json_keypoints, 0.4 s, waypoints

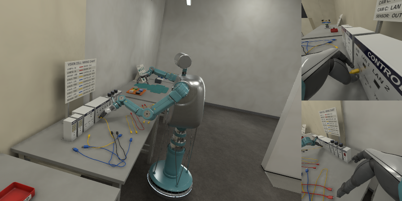R 517 -401 232, -23 63 -74, 94 35 0, 96, tips 15 -12 123, 21 106 124, 4 106 125. L 666 300 51, 64 1 -77, 2 -100 0, 12, tips 15 -28 124, 15 -66 125, 7 -44 71. Base. Camera 50 1563 694, 16 -94 -31, -97 -22 14
{"right": {"points": [544.5, -476.7, 321.8, 462.3, -421.5, 232.5, 571.1, -381.4, 232.4], "thumb": [15.1, -12.1, 123.1], "index": [21.2, 105.7, 124.2], "middle": [4.1, 106.4, 125.3]}, "left": {"points": [589.2, 299.0, 143.5, 666.4, 284.0, 51.5, 665.9, 316.2, 51.4], "thumb": [15.4, -27.9, 123.7], "index": [14.9, -66.4, 125.1], "middle": [6.6, -43.7, 71.2]}, "base": [0.0, 0.0, 0.000]}

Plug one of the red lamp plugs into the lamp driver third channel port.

{"right": {"points": [544.2, -476.8, 321.5, 462.1, -421.6, 232.3, 570.9, -381.6, 232.2], "thumb": [15.0, -12.0, 123.1], "index": [21.2, 105.6, 124.3], "middle": [4.0, 106.3, 125.3]}, "left": {"points": [533.9, 298.7, 194.2, 611.1, 283.6, 102.1, 610.5, 316.0, 102.1], "thumb": [15.4, -28.0, 123.8], "index": [15.0, -66.5, 125.1], "middle": [6.6, -43.6, 73.6]}}
